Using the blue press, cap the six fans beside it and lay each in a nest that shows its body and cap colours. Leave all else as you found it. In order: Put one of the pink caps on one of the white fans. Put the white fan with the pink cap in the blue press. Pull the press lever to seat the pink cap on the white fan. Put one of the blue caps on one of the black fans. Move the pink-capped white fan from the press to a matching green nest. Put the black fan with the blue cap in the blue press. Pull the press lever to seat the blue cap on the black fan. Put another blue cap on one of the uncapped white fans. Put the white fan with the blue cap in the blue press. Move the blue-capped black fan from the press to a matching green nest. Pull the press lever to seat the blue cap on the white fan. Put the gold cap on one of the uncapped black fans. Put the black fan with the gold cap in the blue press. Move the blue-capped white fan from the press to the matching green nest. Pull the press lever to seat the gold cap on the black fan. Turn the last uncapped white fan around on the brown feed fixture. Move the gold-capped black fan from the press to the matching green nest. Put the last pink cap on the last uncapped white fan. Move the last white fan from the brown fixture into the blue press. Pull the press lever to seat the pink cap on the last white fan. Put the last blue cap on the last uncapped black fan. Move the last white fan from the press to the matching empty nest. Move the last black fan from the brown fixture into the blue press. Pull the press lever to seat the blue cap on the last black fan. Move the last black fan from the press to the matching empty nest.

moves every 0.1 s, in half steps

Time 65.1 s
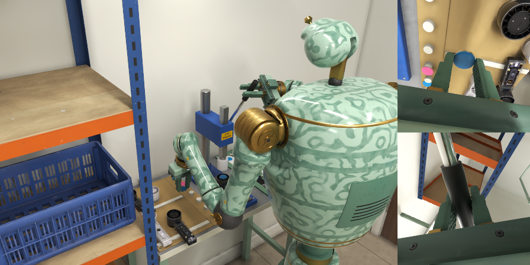C528 R538617555408486462526551418021e634679558 L485712537492599513418501443029e525689475

R538546448529500521500 L416494436500500503500
R535550452529498521500e542538429 L416494436
R534554453530498520500 L416494436
R531558458530500520500 L417494437
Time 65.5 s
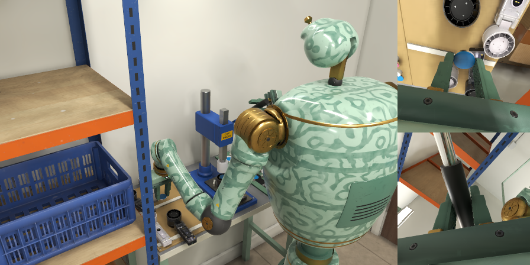C528 R547629544411480458514574435021e643687544 L465711521492599513418501443029e515686467

R528560461529500521500 L424494442
R526564464529500521500 L440494456
R524568468529500518500 L461496472
R521570471529500518500e530508445 L482496484
